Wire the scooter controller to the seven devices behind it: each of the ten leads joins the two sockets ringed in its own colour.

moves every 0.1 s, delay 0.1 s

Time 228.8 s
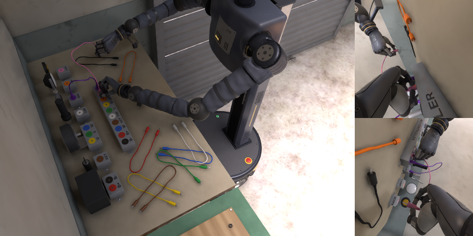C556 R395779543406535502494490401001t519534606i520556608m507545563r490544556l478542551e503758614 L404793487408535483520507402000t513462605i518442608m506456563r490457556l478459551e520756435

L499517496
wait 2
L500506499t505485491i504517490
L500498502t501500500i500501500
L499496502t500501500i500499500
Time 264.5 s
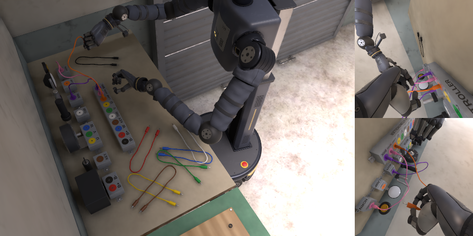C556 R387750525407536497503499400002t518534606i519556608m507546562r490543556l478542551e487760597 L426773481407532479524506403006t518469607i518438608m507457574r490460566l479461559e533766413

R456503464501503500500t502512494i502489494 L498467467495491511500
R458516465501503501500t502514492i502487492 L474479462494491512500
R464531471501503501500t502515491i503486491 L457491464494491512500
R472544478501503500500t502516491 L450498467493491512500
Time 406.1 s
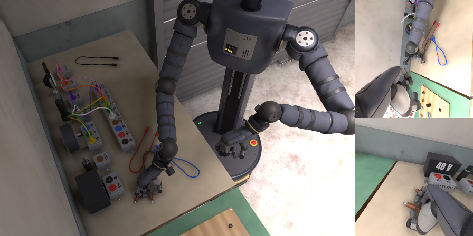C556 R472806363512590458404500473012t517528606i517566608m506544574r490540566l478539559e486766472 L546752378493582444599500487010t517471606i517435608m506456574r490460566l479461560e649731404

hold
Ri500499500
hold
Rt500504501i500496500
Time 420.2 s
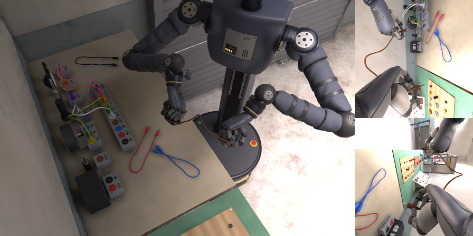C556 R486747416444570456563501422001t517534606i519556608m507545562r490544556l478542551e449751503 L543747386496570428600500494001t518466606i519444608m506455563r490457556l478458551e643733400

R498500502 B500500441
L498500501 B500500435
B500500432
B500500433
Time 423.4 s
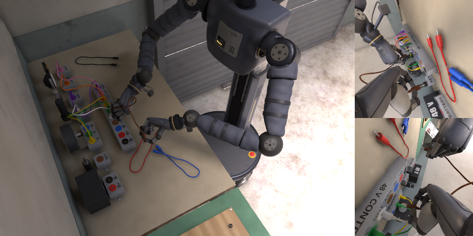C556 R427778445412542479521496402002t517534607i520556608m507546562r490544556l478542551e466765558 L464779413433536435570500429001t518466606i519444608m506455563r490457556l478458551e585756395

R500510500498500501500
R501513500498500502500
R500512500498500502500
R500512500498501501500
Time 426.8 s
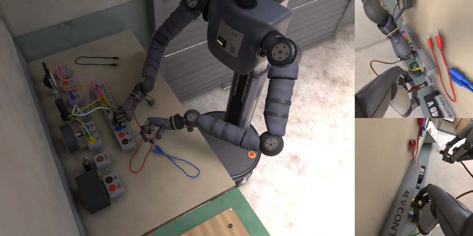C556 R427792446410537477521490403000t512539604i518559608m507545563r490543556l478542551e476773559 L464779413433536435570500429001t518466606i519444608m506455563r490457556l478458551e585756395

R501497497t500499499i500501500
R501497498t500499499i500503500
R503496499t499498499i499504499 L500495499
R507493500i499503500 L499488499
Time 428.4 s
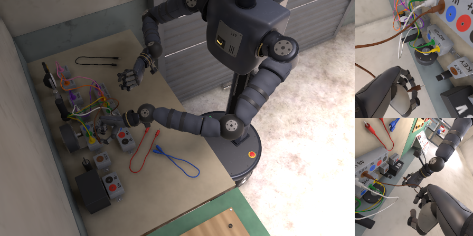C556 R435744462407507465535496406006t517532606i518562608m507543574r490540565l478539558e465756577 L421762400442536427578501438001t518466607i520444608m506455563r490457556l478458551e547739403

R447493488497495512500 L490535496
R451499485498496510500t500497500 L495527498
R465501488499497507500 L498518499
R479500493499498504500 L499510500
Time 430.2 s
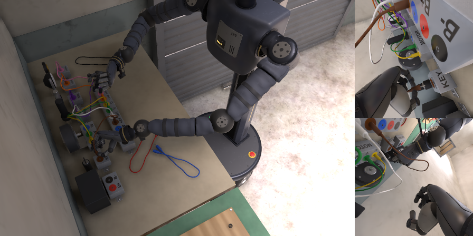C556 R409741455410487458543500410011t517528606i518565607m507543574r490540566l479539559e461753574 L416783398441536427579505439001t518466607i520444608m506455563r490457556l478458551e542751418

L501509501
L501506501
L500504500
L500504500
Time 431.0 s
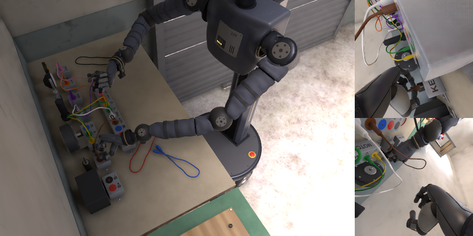C556 R410741455410487458543500410011t517528606i518565607m507543574r490540566l479539559e461753574 L416789398440535428579508439001t517466606i520444608m506455563r490457556l478458551e541754422

L501503499
hold
hold
hold
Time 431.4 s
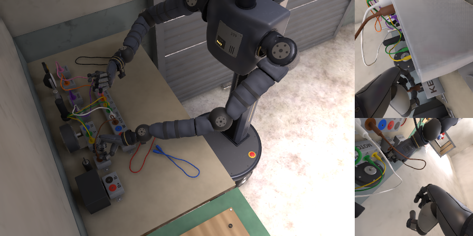C556 R410741455410487458543500410011t517528606i518565607m507543574r490540566l479539559e461753574 L416789398440535428579507439001t517466606i520444608m506455563r490457556l478458551e541754422

L501503499
L500505499t503483490i502517489m500500501r500500501l501500501
L501507498t505474481i504524480
L502509497t506469476i506528475
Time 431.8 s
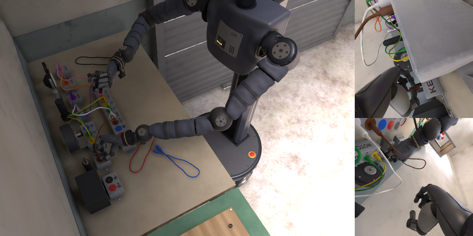C556 R410741455410487458543500410011t517528606i518565607m507543574r490540566l479539559e461753574 L416790398440535428579507439001t516466606i519444608m506455563r490458556l478458551e541754423

L502510498e500501501
L502511499t506470478m500500499r500499499
L501511498i508529474l500500499
L501512498t507472478
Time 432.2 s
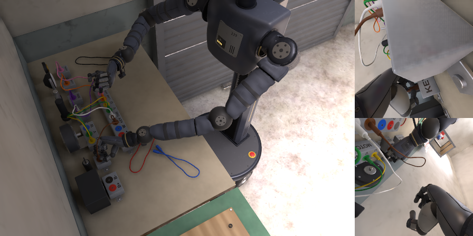C556 R410741455410487458543500410011t517528606i518565607m507543574r490540566l479539559e461753574 L417792397440535428579508439000t515463606i518443608m506455563r490457557l478458551e540755424

L502514496
L502516496
L502517496
hold
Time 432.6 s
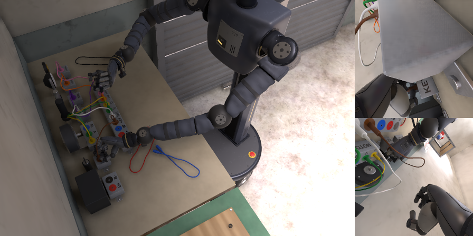C556 R410740456410487458543500410011t517528606i518565607m507543574r490540566l479539559e461753574 L417792397440534428578508438000t514463605i518443608m506455563r490457556l478458551e540755426

hold
L502515497
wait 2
L500505499t505485491i504518490
L498497501t501500500i500501500
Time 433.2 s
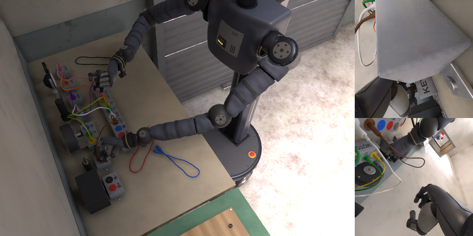C556 R410740456410487458543500410011t517528606i518565607m507543574r490540566l479539559e461753574 L417793397440535428578508439000t513462605i518442608m506455563r490457556l478458551e540755425

L498496501t500501500i500499500e502492488
R500500500 L499496501t500502500i500497500e500494492
R505500503 L501495503t499503500i499496500e502497494
R510500506 L503493506
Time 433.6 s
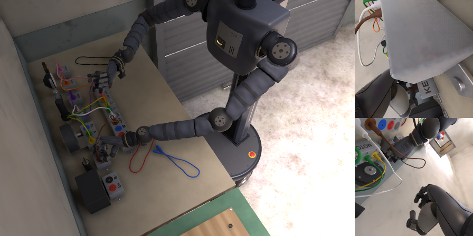C556 R410741455410487458543500410011t517528606i518565607m507543574r490540566l479539559e461753575 L417792398441535428579507439002t513465605i518440608m506455563r490457556l478458551e541753420

R519500511 L508491509t499502499i500498500
R526499514500500499500 L514488511t500501499m500500501
R528499514503501493500 L522485514t502501500m500501505r500500503l500501501
R526500512506503487500 L530483516t504500501m500500506r500502506l501502505
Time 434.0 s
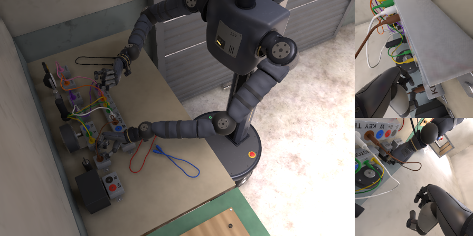C556 R419741460410490458543500410011t517528606i518565607m507543574r490540566l479539559e463751582 L421787402440535428579507439006t513468604i518438608m506455563r490457556l478458551e548752412

R520501510508504483500 L540480515501499500500t504500502m500500506r500504505l500501504
R515501508508505480500 L545477513501497500500i500500499m500500506r500502505l501501506e533498473
R514501507508505479500 L535480510502487498500m500501505r500499503
R513502506508504479500 L520484506503477497500t501500500m500500502r500499503l501501504
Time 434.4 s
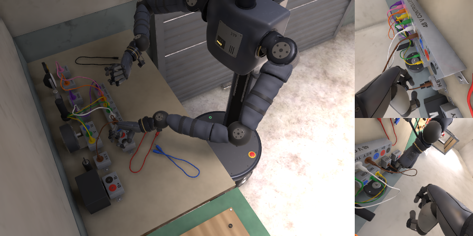C556 R426742464408515463537499407011t517528606i518565607m507543574r490540566l479539559e459742583 L437779408442536427580508440006t517468606i518438608m506456571r490460562l478460556e559752403

R510503507508504479500 L513485505505474496500m500500502r500500502l500500502e480502516
R510504507507504479500 L513483505507474495500e477497515
R512505506507504479500 L520476505510479494500r500501501e484495509
R513506505507504479500 L526470505513488494500e495494499
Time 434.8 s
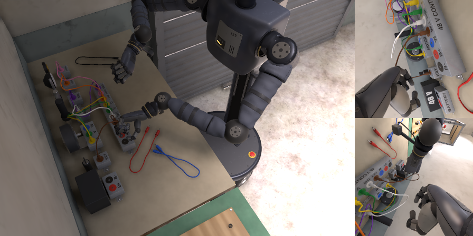C556 R433745468418551474531500405011t517528606i518565607m507543574r490540566l479539559e453735580 L447771411477547415597505476006t517468606i518438608m506457574r490459565l478461559e552752408

R511507505506504480500 L525472504512504494500e511496487
R510508504505504481500 L520478503510518495500t500504500i499497500e524495478
R508508504504504483500 L516482502507522496500
R507508503503503487500 L512485502505520497500
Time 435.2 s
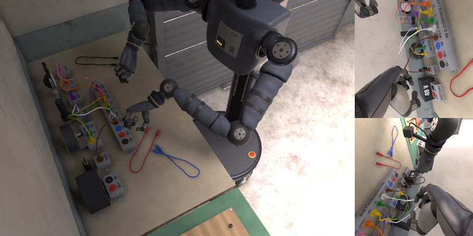C556 R438749471433572483525500403011t517528606i518565607m507543574r490540566l479539559e452734577 L457762413475561425595501470007t517469606i518437608m506457574r490460566l478461560e558751403

R506507503502502491500 L508489501503515498500i500499500
R504504503501501494500 L505493501502510499500
L502497501501505499500
hold
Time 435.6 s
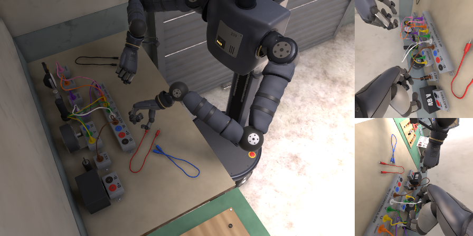C556 R441752472445582487522500403011t517528606i518565607m507543574r490540566l479539559e451734577 L461757414460565436585500448011t517472606i518434608m506456574r490460566l478461560e566746395

hold
hold
L502503499503496499500
L504507498506492497500
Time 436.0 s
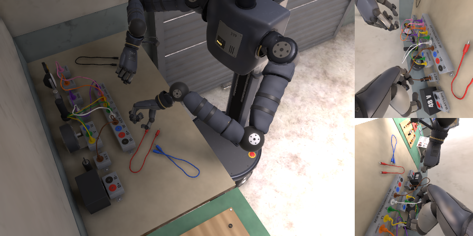C556 R441752472445583487522500403011t517528606i518565607m507543574r490540566l479539559e451733577 L461757414461566436585500448011t518472606i518434608m506456574r490460566l478461560e566746395

L505511498509486495500
L506514497513481494500
L506514497515479495500
L506513497516478496500
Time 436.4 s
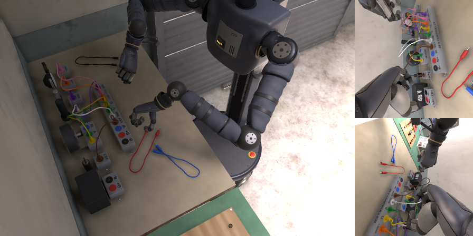C556 R441752472445582487522500403011t517528606i518565607m507543574r490540566l479539559e451734577 L463762413478577440594500465011t518472606i518434608m506456574r490460566l478461560e563749398

L507512497516478497500
L507511497516479498500
L507512497516479499500
L506512497516478501500
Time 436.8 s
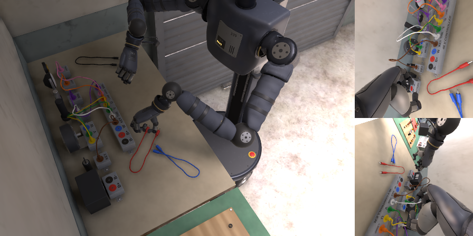C556 R441752472445582487522500403011t517528606i518565607m507543574r490540566l479539559e451734577 L468768413500592461600500502011t518472606i518434608m506456574r490460566l478461560e560755404

L506511497516478503500
L507511497516478504500
L507511497516478505500
L507511497515479507500
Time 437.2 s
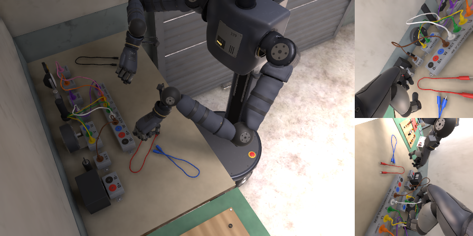C556 R441752472445582487522500403011t517528606i518565607m507543574r490540566l479539559e451734577 L471774413505599487593500536011t518472606i518434608m506456574r490460566l478461560e562761409

L507512497514479508500
L508512497513478509500e515517511
L508512498513478510500e517517512
L508513498512478511500
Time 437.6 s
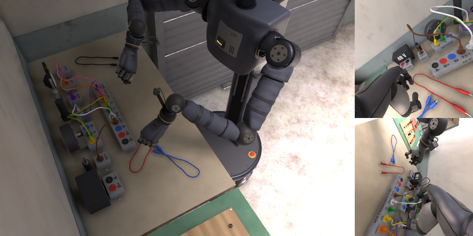C556 R441752472445582487522500403011t517528606i518565607m507543574r490540566l479539559e451734577 L473779412495600506579500561011t518472606i518434608m506456574r490460566l478461560e566767413

L509514498511479512500
L509515498510479513500
L509516498508480513500
L510517499506484511500
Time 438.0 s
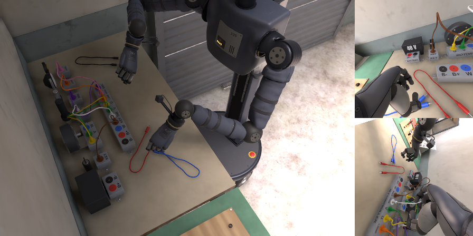C556 R441752472445582487522500403011t517528606i518565607m507543574r490540566l479539559e451733577 L476786412469593518551500586011t518472606i518434608m506456574r490460566l478461560e578778424

L510517498503491506500
L508516498
L505510499
L502504499500500500500
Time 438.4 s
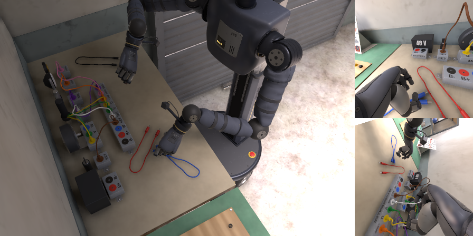C556 R441752472445582487522500403011t517528606i518565607m507543574r490540566l479539559e451733577 L480792411460590518541500591011t518472606i518434608m506456574r490460566l478461560e584781428

hold
L500500500
L499500501t500496500i500504500
L495504502499499498500t500495500i500505500
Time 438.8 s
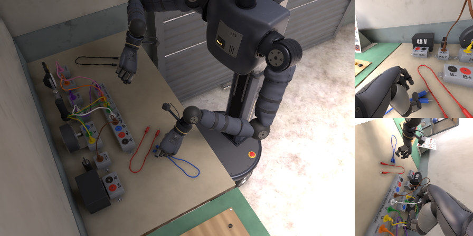C556 R441752472445582487522500403011t517528606i518565607m507543574r490540566l479539559e451733577 L480793411460590518540500591011t517472606i518434608m506456574r490460566l478461560e584781429

L491508504498498495500t500497500i500502500
L486511507496497491500t500493497i501506497m500500499r500500499l500500499e478494496
L483514508495497489500t500501500i500501500m499500500r500499500l501500500e472489490
L484516507495496488500t501497498i501506498m500500499r500500499l501500500e471488491
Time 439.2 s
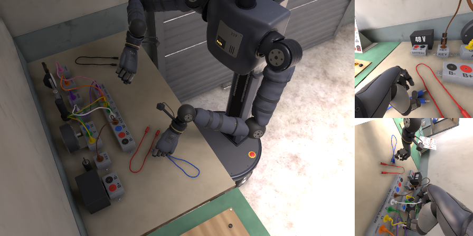C556 R441752472445582487522500403011t517528606i518565607m507543574r490540566l479539559e451733577 L476796412466593514538500593004t518467606i518439607m506457574r490460566l478461559e579780428

L487516506496496489500t502489495i503513494m500500497r500500497l500500498e474488494
L492515503497498493500t500498500i500502500m501500500r500501500l500501500e484493498
L497513501499499497500t499504503i498494503m500500502r500500501l500500501e494498501
L500510501
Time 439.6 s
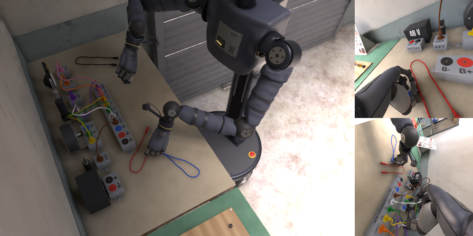C556 R441752472445582487522500403011t517528606i518565607m507543574r490540566l479539559e451734577 L471805414481598506533500594000t518461604i521446605m507457573r490460565l479461559e568775426

L500506501500500500500i498496502
hold
L500502500
Lt500501500
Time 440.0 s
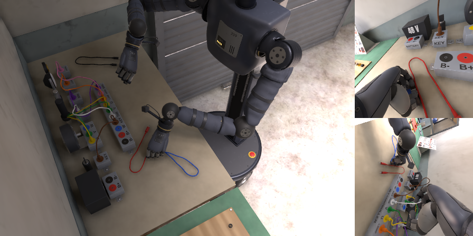C556 R441752472445582487522500403011t517528606i518565607m507543574r490540566l479539559e451733577 L471806415481598506533500594003t518466606i518440608m506457575r490460566l479461560e568776426

hold
Li500499499
Lt499500500i500501499
Lt499495500i500505500
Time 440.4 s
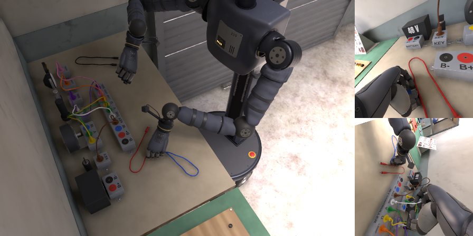C556 R441752472445582487522500403011t517528606i518565607m507543574r490540566l479539559e451734577 L471807415481598507533500594004t518467606i518440608m506457575r490460566l479461560e568776426

hold
Lt500496500i501505500
L500501499i501505500
Lt500499500i501505500
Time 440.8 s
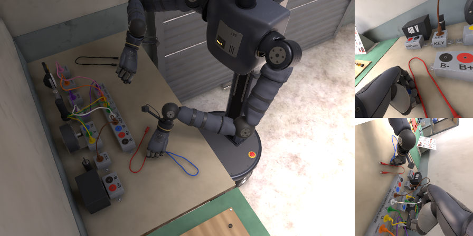C556 R441752472445582487522500403011t517528606i518565607m507543574r490540566l479539559e451733577 L471806415481598507533500594000t518462606i519445608m506457575r490460566l479461560e568775426

Lt499504500i500505499
Lt500501500i500501499
Lt500496498i501504497m500500498r500500499l500500499
Lm500500497r500500497l500500497
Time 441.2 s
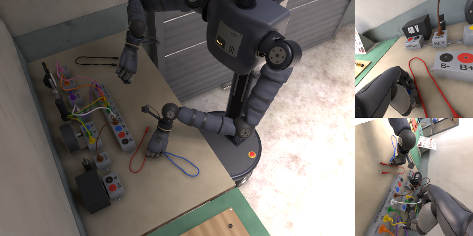C556 R441752472445582487522500403011t517528606i518565607m507543574r490540566l479539559e451734577 L471807414481598507533500594000t518464606i519449608m506457575r490460566l479461560e568776426

Lm500500497
L500501500t500496498m500500497r500500497l501500497
Lt500495498i500504498m500500497r500500497
Lt500497499i500503499m500500497l501499498
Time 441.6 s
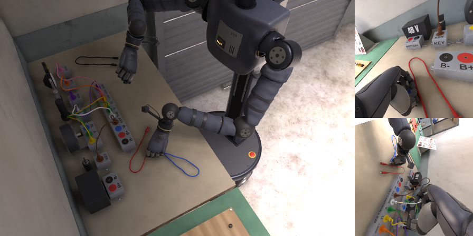C556 R441752472445582487522500403011t517528606i518565607m507543574r490540566l479539559e451733577 L471807415481598506533500594000t518462606i520449607m506456570r490460562l479461556e568776426

Lt500496498i500503498m500500497r500500497l500499498
L501501500t501495498i501504498m500500497l500500498
Lt500494497i501505497m500500497r500499497l500500498
Lt500493497i501506497m500500497l500499498
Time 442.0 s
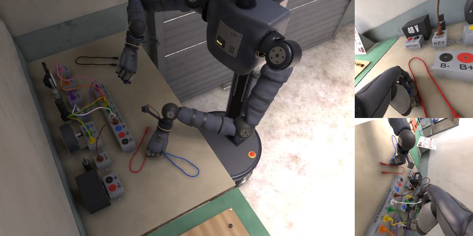C556 R441752472445582487522500403011t517528606i518565607m507543574r490540566l479539559e451733577 L471807415481598506533500594000t518462606i519449607m506456567r490460559l479460554e568776427

Li501507496
Lt501492496m500499498r500499499l500499499
Ll500499499
Lr499499499
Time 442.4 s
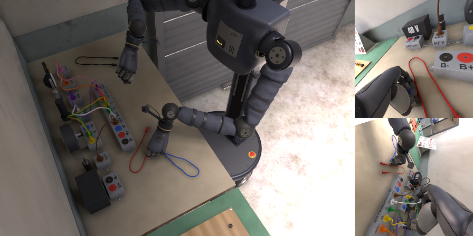C556 R441752472445582487522500403011t517528606i518565607m507543574r490540566l479539559e451733577 L471807415481598506533500594000t518462606i519449607m506455563r490458557l478458551e568776427

Lr499499499
L500499500
L500496500
L500492500t501493496r500499499
L500487500t501496498i501504498m500499499
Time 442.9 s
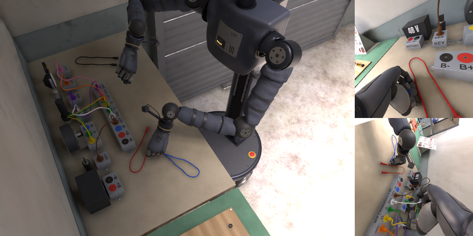C556 R441752472445582487522500403011t517528606i518565607m507543574r490540566l479539559e451734577 L471806415481598506533500594000t518462606i519449607m506455563r490458556l478458551e568776426

L500482500i500503498r500499500
L499478499m500500501r500500501
L500477497t500497498i501503498
L500477495l501501501
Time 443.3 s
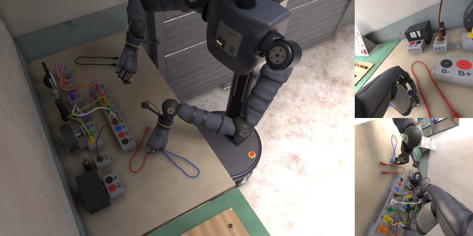C556 R441752472445582487522500403011t517528606i518565607m507543574r490540566l479539559e451733577 L471799415481598507533500594000t518462606i519449608m506455563r490457556l478458551e566774425

L500479494
L500483491
L500490487
L500498485
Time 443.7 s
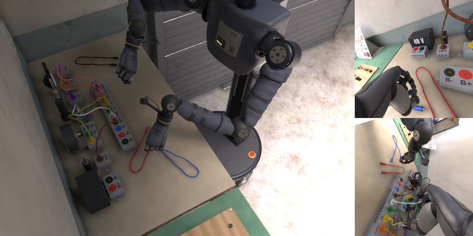C556 R441752472445582487522500403011t517528606i518565607m507543574r490540566l479539559e451733577 L471790412481598507533500594000t518462606i520449608m506455564r490457557l479459552e564772423

L501507484e505497491
L501515485
L501521487
L501524491
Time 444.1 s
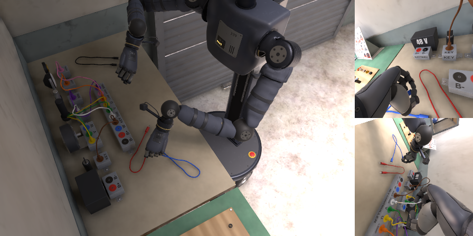C556 R441752472445582487522500403011t517528606i518565607m507543574r490540566l479539559e451733577 L471792405481598506533500594000t518462606i520449607m506455564r490457557l479459552e565771420

L500524494
L500521497
L500518500
L500513500
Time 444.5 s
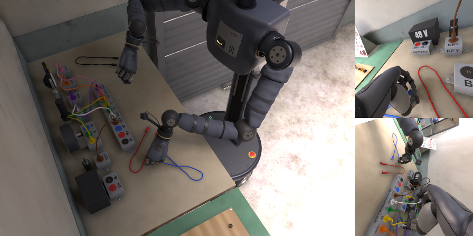C556 R441752472445582487522500403011t517528606i518565607m507543574r490540566l479539559e451733577 L471803402481598507533500594000t518462606i520449607m506455564r490457557l479459552e568773422

L500508500t500497499
L501505500t500499500i500501500
Lt500501500i500499500
L501501500t500502500i500498500
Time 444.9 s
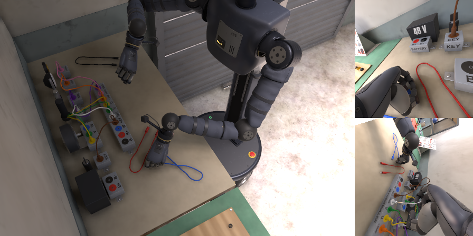C556 R441752472445582487522500403011t517528606i518565607m507543574r490540566l479539559e451733577 L471806402481598507533500594000t518462606i520449608m506455564r490457557l479459552e569774422

Lt500504500i500496500
Lt500505501i500495500
Lt499512501i498487500m500501504r500500503l500501503
Lm500500506r500500504
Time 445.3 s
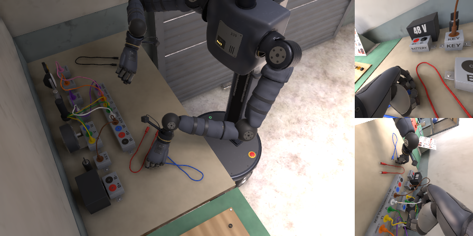C556 R441752472445582487522500403011t517528606i518565607m507543574r490540566l479539559e451733577 L471807402481598506533500594001t518465606i520445608m506455564r490457557l479459552e569774422

Lt499509500i498493500m500500506r500501504
Lt499505500m500500505r500500503l501502503
Lm500501504r500500502l501502503
Lm500501503r500500502
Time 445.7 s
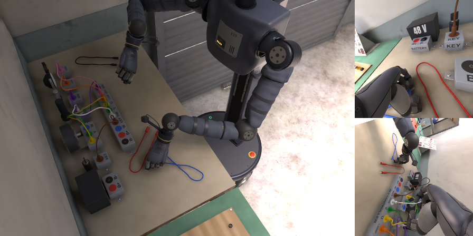C556 R441752472445582487522500403011t517528606i518565607m507543574r490540566l479539559e451733577 L471807402481598507533500594016t517476606i518434608m506456571r490458562l479461556e569774422

L500499500t500501500r500500502l500500502
L500494500t501500500
L501487500t501498500r500501501
L507484497502500504500t501495500r500501501l500499501
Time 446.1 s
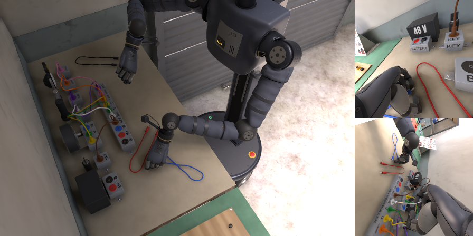C556 R441752472445582487522500403011t517528606i518565607m507543574r490540566l479539559e451733577 L471805402481598507533500594017t517477606i518434608m506457574r490458564l479462559e569773422

L513484495503500508500t500495500
R501500500 L516485494503500510500r500501501e527504492
L517485493504500511500
L517486494504500511500r500501501
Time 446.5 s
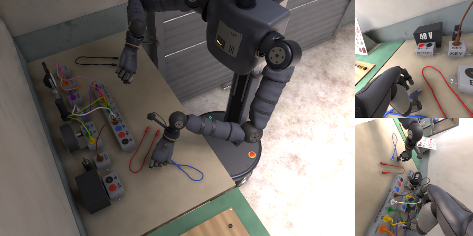C556 R441752472445582487522500403011t517528606i518565607m507543574r490540566l479539559e451733577 L476798401471595510533500594012t518472606i518434608m506457574r490459565l478461559e576775419

L514487495503500510500
L508492497502500506500
L503497499
L500500500
